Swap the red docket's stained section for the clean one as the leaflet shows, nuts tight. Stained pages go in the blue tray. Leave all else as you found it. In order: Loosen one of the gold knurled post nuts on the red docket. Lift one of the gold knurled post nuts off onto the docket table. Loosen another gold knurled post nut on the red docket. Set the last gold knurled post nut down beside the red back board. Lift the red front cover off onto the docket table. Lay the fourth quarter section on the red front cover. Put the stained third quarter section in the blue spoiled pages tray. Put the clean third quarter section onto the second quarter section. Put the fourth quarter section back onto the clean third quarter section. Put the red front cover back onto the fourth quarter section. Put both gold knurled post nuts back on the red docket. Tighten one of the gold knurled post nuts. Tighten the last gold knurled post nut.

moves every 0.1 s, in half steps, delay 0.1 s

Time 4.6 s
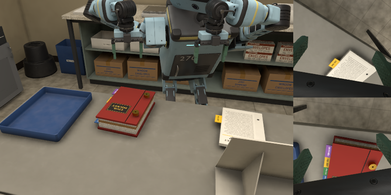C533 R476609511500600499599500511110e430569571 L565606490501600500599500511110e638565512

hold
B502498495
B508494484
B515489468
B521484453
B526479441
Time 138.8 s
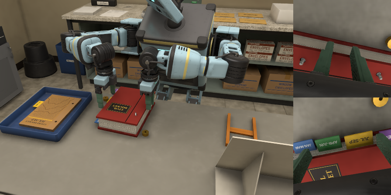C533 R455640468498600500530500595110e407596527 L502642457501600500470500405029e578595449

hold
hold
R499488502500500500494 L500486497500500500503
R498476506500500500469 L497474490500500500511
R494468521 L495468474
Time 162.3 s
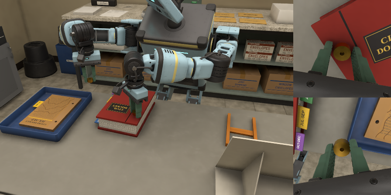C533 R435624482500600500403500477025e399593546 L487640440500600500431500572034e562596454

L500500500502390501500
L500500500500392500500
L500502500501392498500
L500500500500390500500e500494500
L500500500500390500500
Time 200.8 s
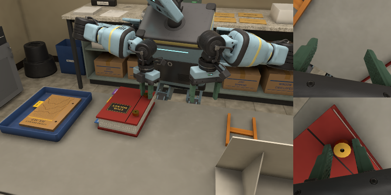C533 R498639473500600499580500441034e430577510 L551621436500600500402500480080e623585454

R500500500502394501500
R500500500501394498500e495520496
R500500500501396498500
R500500500500396500500
R500500500500394500500e497514498
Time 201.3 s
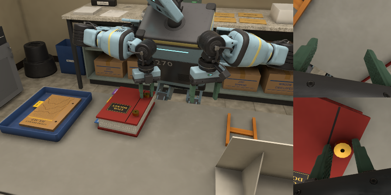C533 R498639473500600500593500536034e429582508 L551621436500600501402500480080e623585454

R500500500500394500500
R500500500500394500500
R500502500500394500500e500512497
R500500500500394500500
R502500501500394500500
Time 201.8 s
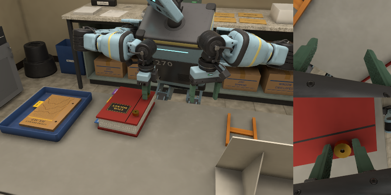C533 R498639473500600500520500598034e429586507 L551621436500600500402500480080e623585454

R502500501501394498500
R500500500500394500500e500514497
R498500499500396500500
R500500500500396500500e501508498
R500502500500394500500
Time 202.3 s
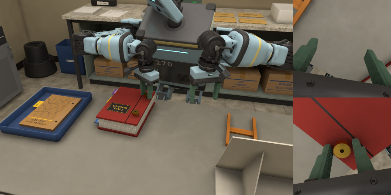C533 R498639473500600500428500570034e429591506 L551621436500600500402500480080e623585454

R500500500500408500466
R500500500500484500500e500498500
R500500500500564500500
R500500500500600500500
R500500500500606500500e500486503
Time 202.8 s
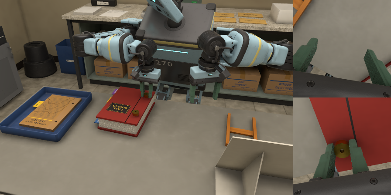C533 R498639473500600500413500550024e429591506 L551621436500600501402500480080e623585454

R500500500500606500500
R500500500500606500500
R500500500499604502500e500486503
R500500500499604502500
R500500500499606502500e502478504
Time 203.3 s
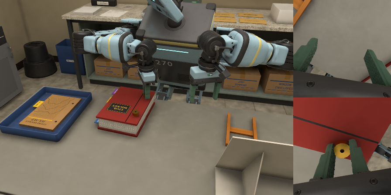C533 R498639473500600500485500599024e428588507 L551621436500600501402500480080e623585454

R500500500499606502500
R500500500500606503500
R500500500500606503500e503482502
R500500500499606502500
R500500500499606502500e505478504
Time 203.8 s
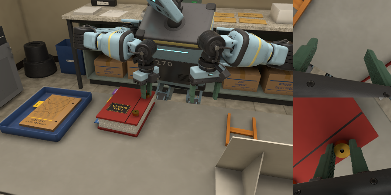C533 R498639473500600500576500565024e429584508 L550621436500600501402500480080e623585454

R500500500499606502500
R500500500499606502500e504478505
R498500499500606503500
R498500499500606503500e508478503
R498500499500606503500
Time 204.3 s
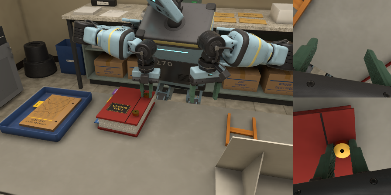C533 R498639473500600500596500471024e430579509 L551621436500600501402500480080e623585454

R498500499500606503500e508472506
R498500499500608503500
R500500500500470500500
hold
hold
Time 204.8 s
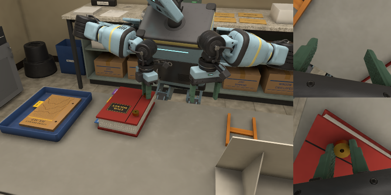C533 R498639473500600500557500418024e431575510 L551621436500600500402500480080e623585454

hold
hold
R500500500500496500518
hold
hold
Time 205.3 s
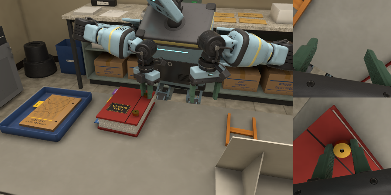C533 R498639473500600500573500432042e430576509 L551621436500600500402500480080e623585454

hold
R500496500500500500505
R500482500
R496466502500500500506
R488454506
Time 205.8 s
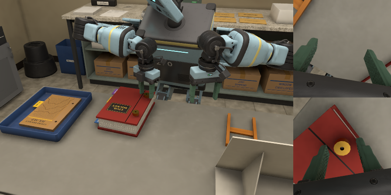C533 R498635473500600500574500432053e430575510 L551621436500600501402500480080e623585454

R473450512500500500505
R455456524
R439464532501500498506e450484553
R428472536
R426476539500500500505
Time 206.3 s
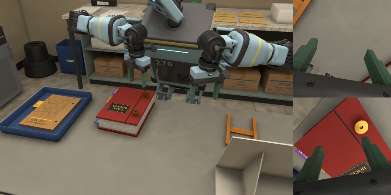C533 R484624480501600500574499432064e419571522 L551621436500600500402500480080e623585454

R426478539
R427476538502500501505
R431478536
R439482532500500500506
R455486524
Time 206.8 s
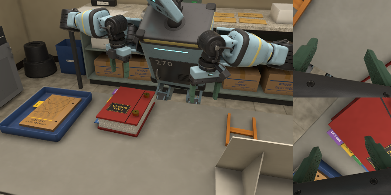C533 R465619490501600499574499433080e406574540 L551621436500600501402500480080e623585454

R472490514502500501500e488500526
Re497494510
hold
hold
hold
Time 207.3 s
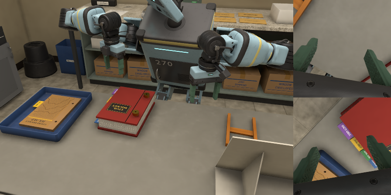C533 R462617492500600500574500433080e405574543 L551621436500600501402500480080e623585454

hold
hold
hold
hold
hold
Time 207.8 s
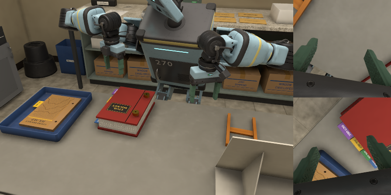C533 R462617492500600500574500432080e405574543 L551621436500600501402500480080e623585454

hold
hold
hold
hold
hold
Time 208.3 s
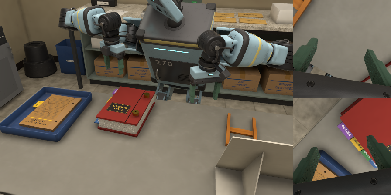C533 R462617492500600500574500432080e405574543 L551621436500600501402500480080e623585454

done
